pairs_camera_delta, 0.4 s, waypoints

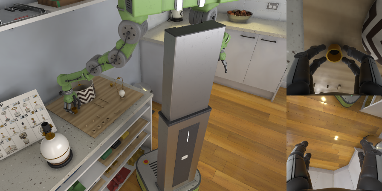R 573 -209 1553, 2 79 61, -94 -19 28, 126, tips 18 -74 147, 18 74 147, -18 74 147, -18 -74 147. L -502 98 1430, 3 79 61, 42 -56 71, 42, tips 18 29 147, 18 -29 147, -18 -29 147, -18 29 147. Base. Camera 1734, -3 -79 -61

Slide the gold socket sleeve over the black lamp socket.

R: position x=+0 y=+0 z=+0 index index_x=+0 index_y=+0 index_z=+0 middle middle_x=+0 middle_y=+0 middle_z=+0 ring ring_x=+0 ring_y=+0 ring_z=+0 | L: position x=+0 y=-1 z=+0 rotation rx=+0.0 ry=-0.1 rz=+0.2 grip=-15 thumb thumb_x=+0 thumb_y=-6 thumb_z=-1 index index_x=+0 index_y=+6 index_z=-1 middle middle_x=+0 middle_y=+6 middle_z=-1 ring ring_x=+0 ring_y=-6 ring_z=-1 | base forward=+0 left=+0 turn_left=+0.0
